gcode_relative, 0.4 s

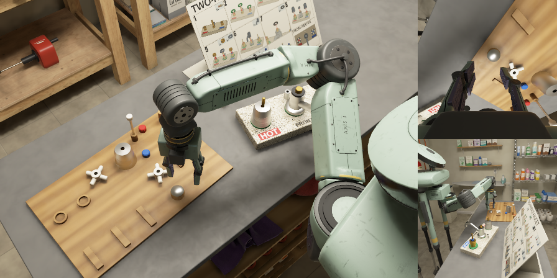R 586 71 83, 0 -1 -100, 84 54 0, 52. Base. Camera 172 435 943, 40 -44 -80, -75 -66 -1

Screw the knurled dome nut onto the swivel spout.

G91 G1 X1.8 Y22.4 Z-17.5 A0.0 B-0.1 C3.6 S52.3
